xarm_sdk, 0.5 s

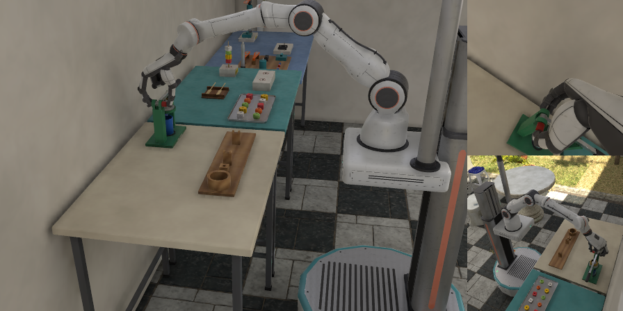R 875 -70 178, 0 0 -100, 100 -1 0, 54, tips 22 27 177, 33 102 178, 9 102 178, -14 60 80, -32 59 72. Camera 217 1663 875, 19 -87 -45, -98 -20 -1
arm.set_servo_cartesian([874.8, -69.8, 177.9, 179.9, 0.0, 89.5])
arm.set_gripper_position(336)
arm.move_thumb(22.4, 26.7, 176.7)
arm.move_index(33.4, 101.7, 177.7)
arm.move_middle(9.1, 101.8, 177.6)
arm.move_ring(-14.0, 59.5, 80.5)
arm.move_little(-31.7, 58.7, 72.5)

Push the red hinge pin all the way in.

arm.set_servo_cartesian([874.9, -69.5, 247.3, 179.9, 0.1, 89.5])
arm.set_gripper_position(443)
arm.move_thumb(21.4, 19.2, 176.8)
arm.move_index(33.4, 111.1, 177.8)
arm.move_middle(9.2, 112.5, 177.6)
arm.move_ring(-13.9, 57.3, 90.1)
arm.move_little(-30.2, 55.7, 82.1)
